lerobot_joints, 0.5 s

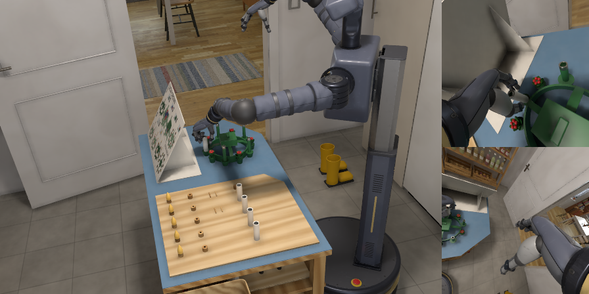R joints 125 45 -82 107 -89 97 -118, 481 -167 481, 0 0 -100, 100 0 0, 96, tips 15 -12 123, 21 106 124, 4 106 125, -13 107 122, -28 104 102. L joints 88 37 -111 91 50 -50 72, 629 164 76, 0 0 -100, -100 5 0, 31, tips 15 -23 125, 24 -70 125, 7 -70 125, -10 -41 64, -22 -40 58. Torso joints 743. Base. Camera -154 1746 1161, 35 -77 -54, -93 -36 -8
{"right_j1.pos": 125.3, "right_j2.pos": 45.0, "right_j3.pos": -81.9, "right_j4.pos": 107.2, "right_j5.pos": -89.1, "right_j6.pos": 96.9, "right_j7.pos": -117.8, "right_grip.pos": 100, "right_thumb_x.pos": 14.9, "right_thumb_y.pos": -12.0, "right_thumb_z.pos": 123.1, "right_index_x.pos": 21.1, "right_index_y.pos": 105.6, "right_index_z.pos": 124.2, "right_middle_x.pos": 4.0, "right_middle_y.pos": 106.3, "right_middle_z.pos": 125.3, "right_ring_x.pos": -12.5, "right_ring_y.pos": 106.7, "right_ring_z.pos": 121.6, "right_little_x.pos": -28.1, "right_little_y.pos": 104.4, "right_little_z.pos": 102.2, "left_j1.pos": 88.3, "left_j2.pos": 37.0, "left_j3.pos": -111.0, "left_j4.pos": 91.3, "left_j5.pos": 49.9, "left_j6.pos": -49.8, "left_j7.pos": 72.4, "left_grip.pos": 33, "left_thumb_x.pos": 15.0, "left_thumb_y.pos": -23.3, "left_thumb_z.pos": 124.6, "left_index_x.pos": 23.7, "left_index_y.pos": -69.5, "left_index_z.pos": 125.3, "left_middle_x.pos": 6.7, "left_middle_y.pos": -69.7, "left_middle_z.pos": 125.2, "left_ring_x.pos": -9.8, "left_ring_y.pos": -40.9, "left_ring_z.pos": 64.0, "left_little_x.pos": -22.0, "left_little_y.pos": -39.6, "left_little_z.pos": 57.5, "t1.pos": 743.1, "forward.pos": 0.0, "left.pos": 0.0, "turn_left.pos": 0.0}

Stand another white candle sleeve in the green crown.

{"right_j1.pos": 125.3, "right_j2.pos": 45.1, "right_j3.pos": -81.9, "right_j4.pos": 107.3, "right_j5.pos": -89.1, "right_j6.pos": 96.9, "right_j7.pos": -117.8, "right_grip.pos": 100, "right_thumb_x.pos": 14.9, "right_thumb_y.pos": -12.0, "right_thumb_z.pos": 123.1, "right_index_x.pos": 21.1, "right_index_y.pos": 105.6, "right_index_z.pos": 124.3, "right_middle_x.pos": 3.9, "right_middle_y.pos": 106.3, "right_middle_z.pos": 125.3, "right_ring_x.pos": -12.6, "right_ring_y.pos": 106.7, "right_ring_z.pos": 121.6, "right_little_x.pos": -28.1, "right_little_y.pos": 104.3, "right_little_z.pos": 102.2, "left_j1.pos": 92.0, "left_j2.pos": 38.7, "left_j3.pos": -109.6, "left_j4.pos": 94.8, "left_j5.pos": 53.5, "left_j6.pos": -53.3, "left_j7.pos": 69.7, "left_grip.pos": 33, "left_thumb_x.pos": 14.8, "left_thumb_y.pos": -23.4, "left_thumb_z.pos": 124.6, "left_index_x.pos": 23.7, "left_index_y.pos": -70.5, "left_index_z.pos": 125.2, "left_middle_x.pos": 6.7, "left_middle_y.pos": -70.7, "left_middle_z.pos": 125.2, "left_ring_x.pos": -9.8, "left_ring_y.pos": -39.9, "left_ring_z.pos": 66.2, "left_little_x.pos": -20.8, "left_little_y.pos": -38.6, "left_little_z.pos": 59.8, "t1.pos": 743.1, "forward.pos": -0.2, "left.pos": 0.0, "turn_left.pos": 0.0}
